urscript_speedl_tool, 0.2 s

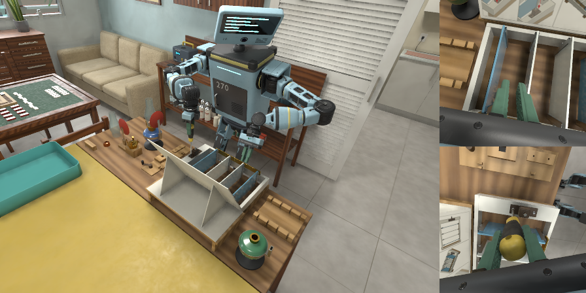R -103 689 1062, 0 100 0, 27 0 96, 32. L 178 754 925, -25 84 -48, -78 13 62, 13. Base. Camera 942, 4 59 80, 100 -7 0

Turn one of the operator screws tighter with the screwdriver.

speedl(in_tool([0.000, 0.000, 0.000, 0.00, 0.00, 0.00]), a=5) # right
rq_move(255) # right
speedl(in_tool([0.000, 0.000, 0.000, 0.00, 0.00, 0.00]), a=5) # left
rq_move(224) # left
set_base([0.000, 0.000, 0.00])
